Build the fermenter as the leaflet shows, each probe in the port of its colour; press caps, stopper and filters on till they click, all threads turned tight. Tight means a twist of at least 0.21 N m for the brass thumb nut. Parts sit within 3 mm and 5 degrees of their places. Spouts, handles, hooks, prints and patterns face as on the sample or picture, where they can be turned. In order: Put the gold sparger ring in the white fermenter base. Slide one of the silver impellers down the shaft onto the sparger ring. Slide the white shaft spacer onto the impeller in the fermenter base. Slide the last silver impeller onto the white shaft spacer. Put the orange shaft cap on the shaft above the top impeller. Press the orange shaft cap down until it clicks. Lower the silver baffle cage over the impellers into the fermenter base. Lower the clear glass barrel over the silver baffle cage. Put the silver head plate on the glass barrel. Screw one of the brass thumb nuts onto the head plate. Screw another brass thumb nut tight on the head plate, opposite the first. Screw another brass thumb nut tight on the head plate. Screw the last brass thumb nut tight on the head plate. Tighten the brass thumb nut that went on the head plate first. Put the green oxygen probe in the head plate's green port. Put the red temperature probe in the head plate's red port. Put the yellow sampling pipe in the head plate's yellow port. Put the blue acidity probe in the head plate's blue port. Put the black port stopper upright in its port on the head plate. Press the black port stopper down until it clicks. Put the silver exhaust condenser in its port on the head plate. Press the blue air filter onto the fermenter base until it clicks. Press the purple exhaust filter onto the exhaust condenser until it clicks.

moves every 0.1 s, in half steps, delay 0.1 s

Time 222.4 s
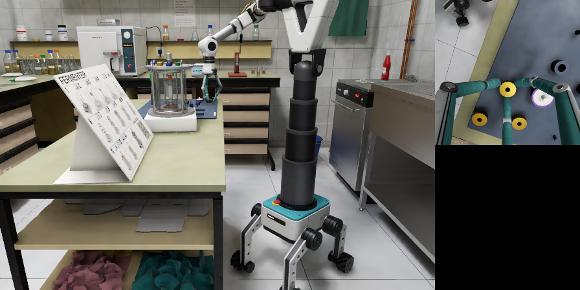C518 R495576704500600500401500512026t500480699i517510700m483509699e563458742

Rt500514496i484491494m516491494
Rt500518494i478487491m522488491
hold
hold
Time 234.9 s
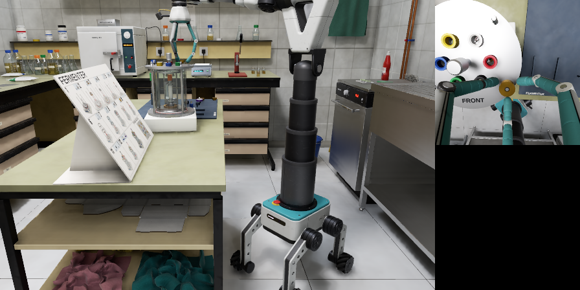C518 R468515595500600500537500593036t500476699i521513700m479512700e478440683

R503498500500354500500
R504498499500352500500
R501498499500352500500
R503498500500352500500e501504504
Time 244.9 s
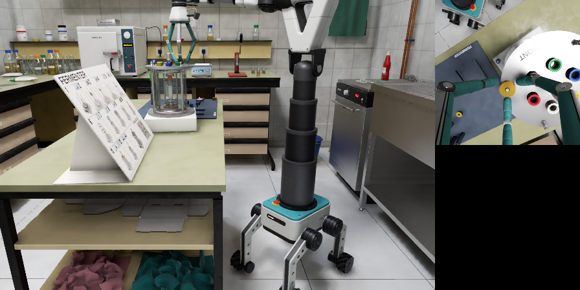C518 R468516595500600500418500443035t500476699i521512699m479512700e478442682

R503498500500426500500
R503498500500454500500t500505500i496498500m505497500
hold
Rt500505500i496498500
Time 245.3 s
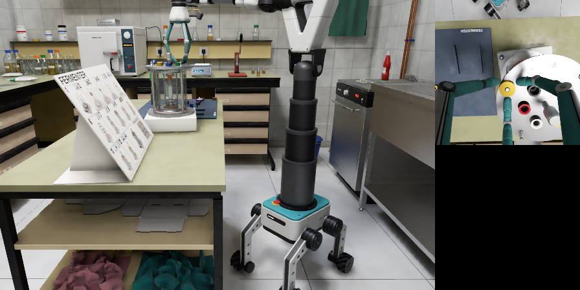C518 R468516595500600500447500415031t500478699i519511699m481511700e478442682

Rt500505500i496498500m504498500
Rt500504499i496498499m505497498
Rt500510497i488493496m513492495
Rt500516494i480488492m521488491
Rt500517494i478487491m522487491
R504496499499504501500e503494503
R504496499499514501500
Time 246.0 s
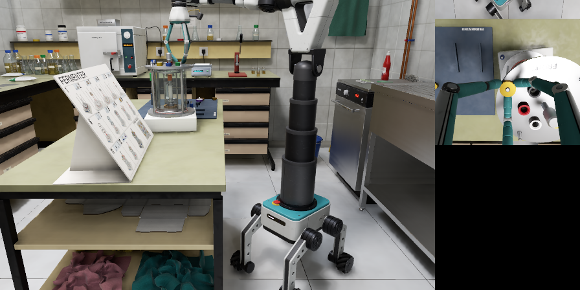C518 R468516595500600500448500414021t500483699i515509699m486509699e478442682

R504496499500536500500
R504496499500562500500
R504496499500592500500
R504496499500616500500
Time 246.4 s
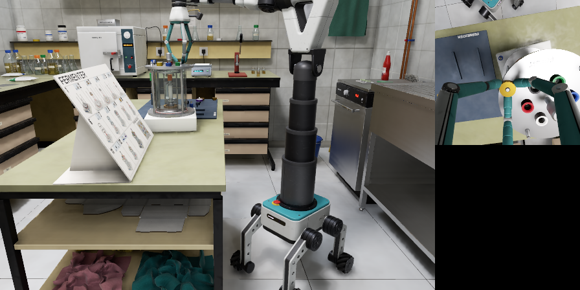C518 R468516595500600500431500427021t500483699i515509699m486509699e478441683

R504496499500634500500e503496506
R504496499500642500500
R503496497500646500500
R504496499500648500500
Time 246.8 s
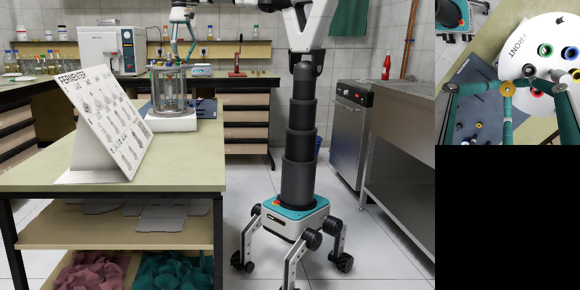C518 R468516595500600500400500492021t500483699i515509699m486509699e478441683

R501496499500648500500e503498508
R503496500501648501500i478489491m521486491
R503496500501648501500
R503496500501648501500
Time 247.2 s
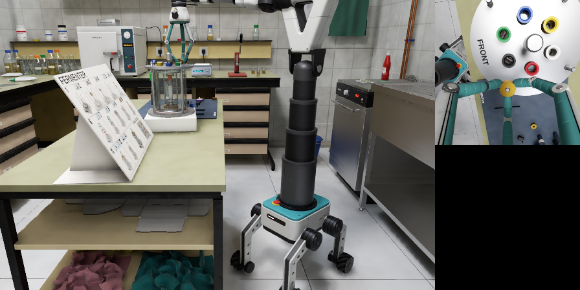C518 R468516595501600500426500568021t500483699i515509699m485509699e478441683

R503496500500648500500e503498506
R503496500500648500500
R503496500500648500500
R503498500500648500500
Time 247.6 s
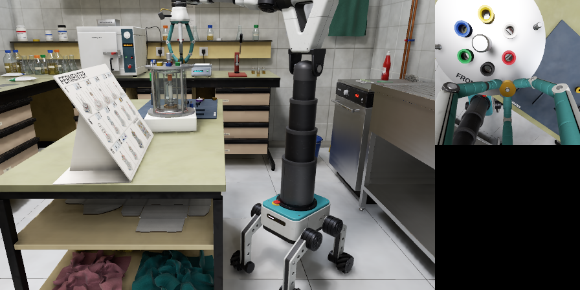C518 R468516595501600500500500600021t500483699i515509699m485509699e478440683

R503496500500648500500e503498506
R503496500501648501500
R503496500501648501500
R504496499501648501500
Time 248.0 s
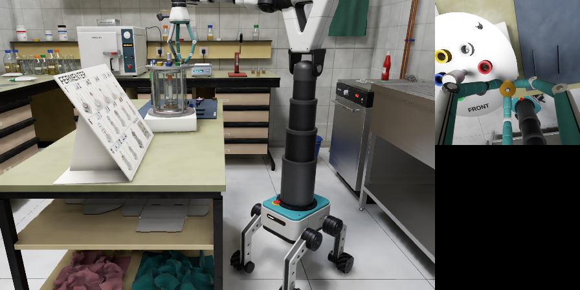C518 R468516595500600500573500568021t500483699i515509699m485509699e478440683

R503496500500648500500e503496506
R503496500500648500500
R503496500500648500500
R504496499500648500500
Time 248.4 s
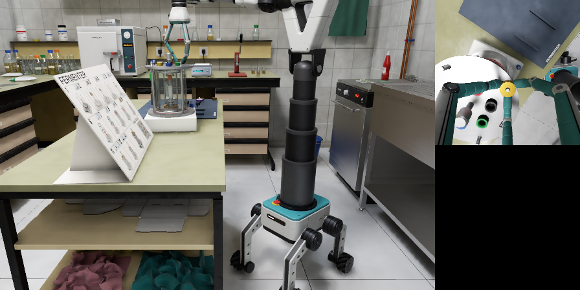C518 R468516595500600500600500492021t500483699i515509699m485509699e478439683

R504496499500646500500e503494506
R504496499500646500500
R504496499500638500500
R504496499501626501500
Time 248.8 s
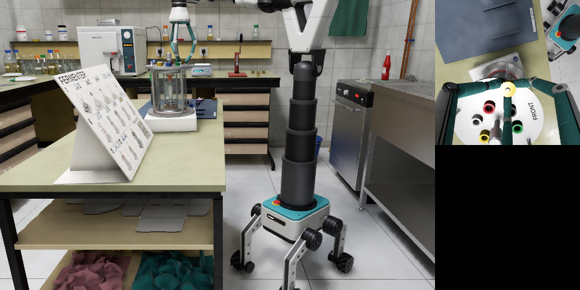C518 R468516595500600500563500422021t500483699i515509699m485509699e478439683

R504496499500602500500
R504496499500574500500
R504496499500546500500
hold
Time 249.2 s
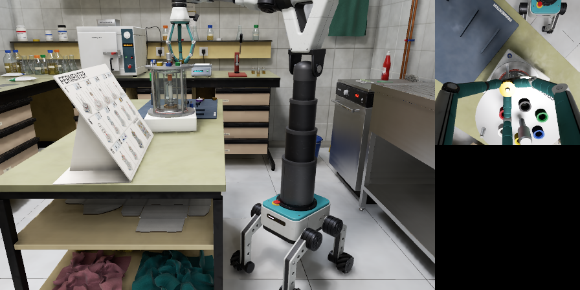C518 R468516595500600500512500401021t500483699i515509699m485508699e478439683

hold
Ri479487491m522488491
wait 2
Rt500508497i489494496m511494496
Rt500501500i499500500m500499500
Rt500499500i501501500m499500500
Rt500499500i501501500m499501500
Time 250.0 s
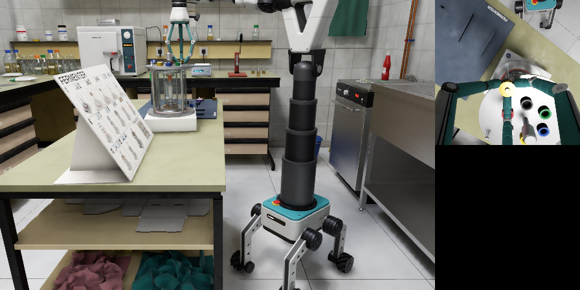C518 R468516595500600500506500400024t500481699i516510699m484509699e478439682

R503498500t500499500i502501500m499501500
Rt500498500i502501500m498502500
Rt500496500i503502500m497502500
hold
Rt500498500i502501500m498501500
hold
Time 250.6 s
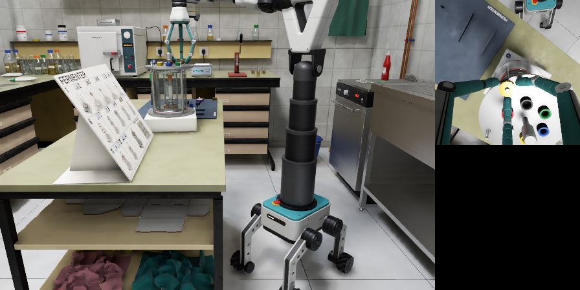C518 R468516595500600500506500400033t500476699i520512699m480511699e478439682

R503498500500494500500i501500500
R503498500500484500500t500499500
R503496500500460500500i501500500
R503496500500432500500e501502504
R504496499500400500500
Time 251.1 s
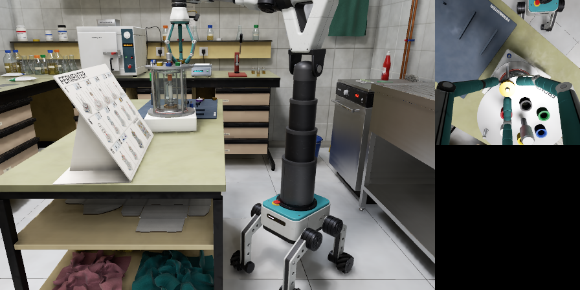C518 R468516595500600500514500401035t500476699i521512699m480512700e478439682

R504498499500376500500
R504498499499358501500e503500506
R503498500499350501500
R503496500499346501500
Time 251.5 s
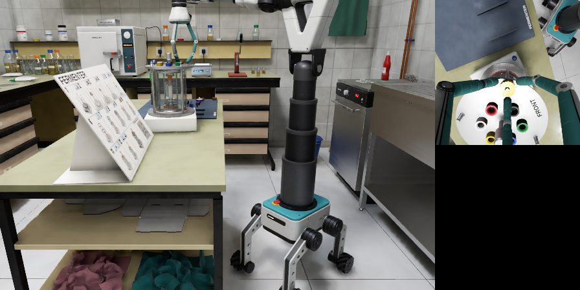C518 R468516595500600500569500427035t500475699i521512699m480512700e478439682

R504498501500344500500
R503498500500344500500
R503498500500344500500e501504504
R503498500500352500500
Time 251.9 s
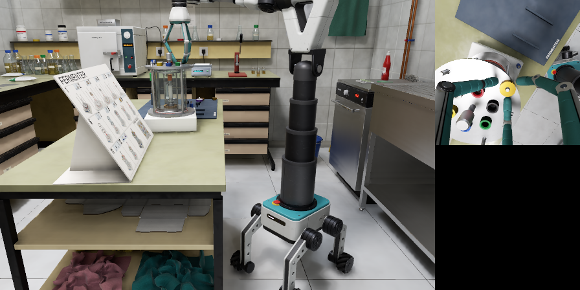C518 R468516595500600500600500505035t500475699i521512699m480512700e478440683

R504496499500366500500
R504498499499390501500
R503498500499420501500
R503498500499450501500t500504500i496498500m504498500
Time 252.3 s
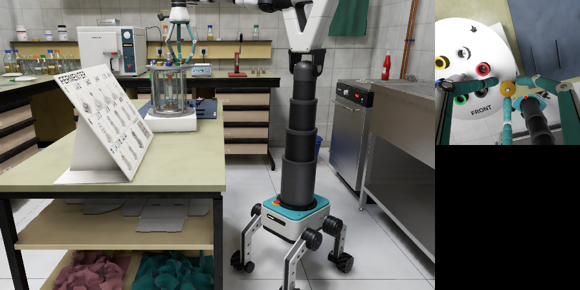C518 R468516595501600500568500573035t500475699i521512699m480512700e478440682

R504496501500474500500
Rt500504500i496498500m504498500
Rt500504500i496498500m504498500
Rt500504500i496498500
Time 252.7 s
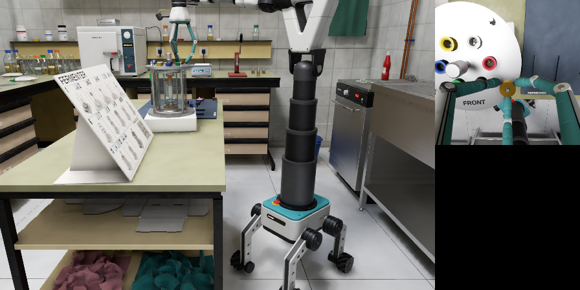C518 R468516595500600499550500587027t500479699i517510699m483510700e478441683

Rt500501500i499499500m502499500
Rt500506497i491495496m510494496
Rt500513495i482490493m518489492
Rt500517494i478487491m523487490
hold
R503498500501506501500
R503498500501518501500i479489491m521487491
R503498500500540500500
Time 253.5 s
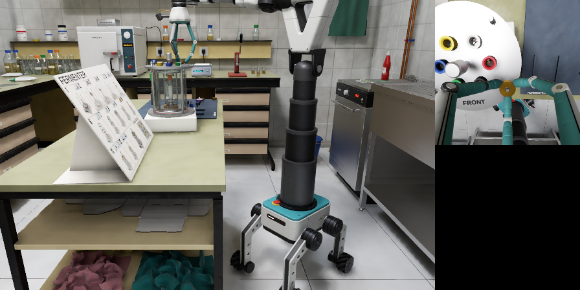C518 R468516595501600500550500587022t500483698i515508699m485509699e478441683

R503496500500568500500e503496506
R503496500500600500500
R503496500500626500500
R504498499500642500500e503496506
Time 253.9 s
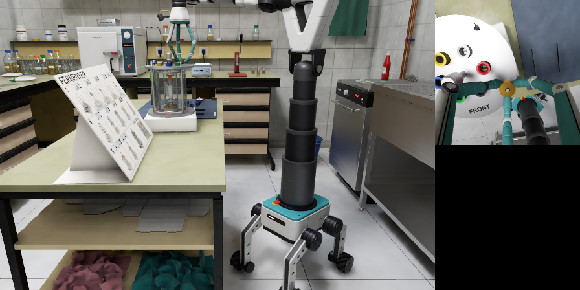C518 R468516595500600500575500567021t500483698i515508699m485509699e478440683

R503498500500650500500
R504498499501654501500
R504498499501656501500
R504498499501656501500e501496504
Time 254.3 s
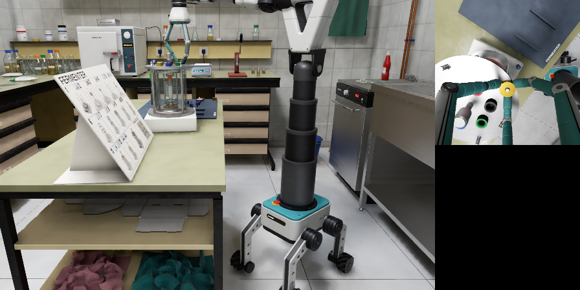C518 R468516595500600500600500492021t500483698i515508699m485509699e478439683

R503496500500656500500
R503496500500648500500
R503498500500636500500
R503498500500610500500
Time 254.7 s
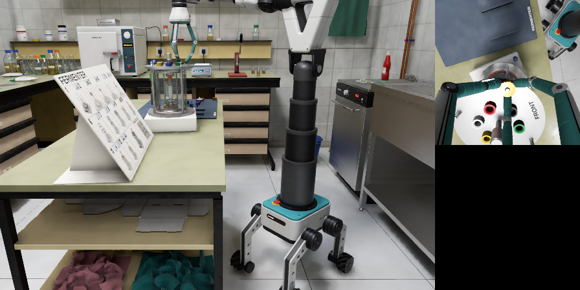C518 R468516595500600500559500419021t500483698i515508699m485509699e478439683

R503498500500580500500
R503496500500550500500e503494506
R504496499500526500500t500515495i478490491m521486491
hold
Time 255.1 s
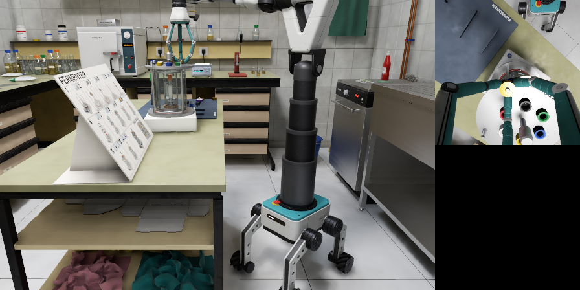C518 R468516595500600500510500401021t500483698i515508699m486509699e478439683

hold
hold
hold
hold
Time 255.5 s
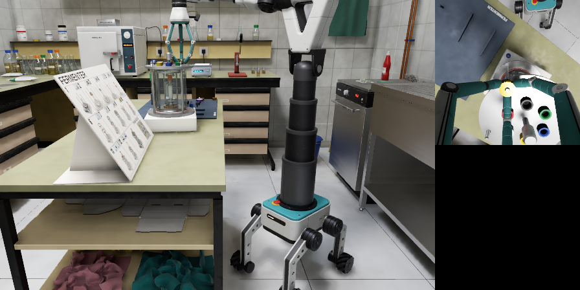C518 R468516595500600500506500400021t500483698i515509699m485508699e478438682

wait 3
Rt500508498i489494496m511494496
Rt500501500i500500501m500500501
Rt500499500i501501500m499500500
Rt500498500i501501500m499501500
Ri501501499m499501499
Rt500498500i502501500m498501500
Rt500497500i503501500m497501500
Ri502501500m498501500
Ri503502500m497502500
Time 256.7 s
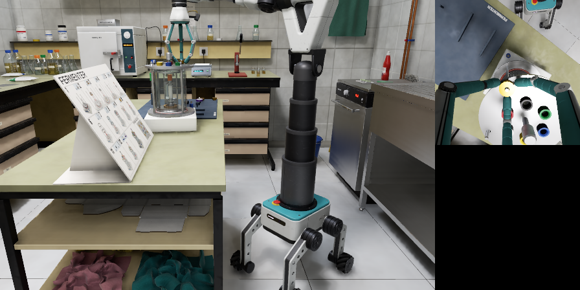C518 R468516595500600500506500400029t500478699i518510699m482510699e478438682

Rt500499500
hold
Rt500499500
Rm500501500
hold
Rt500499501
hold
R503494500
R503482500
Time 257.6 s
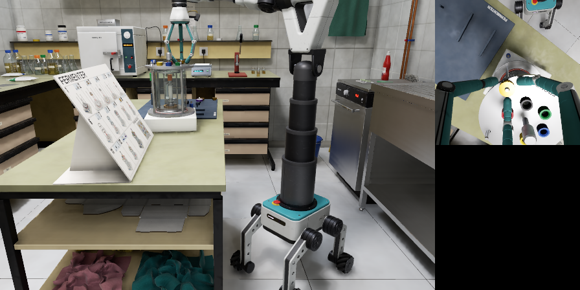C518 R468516595500600500506500400036t500475700i521512699m479512699e478438682

R504468504500498500500i501500501m499500500
R512454525500482500500
R519450555500462500500
R528470597500436500500
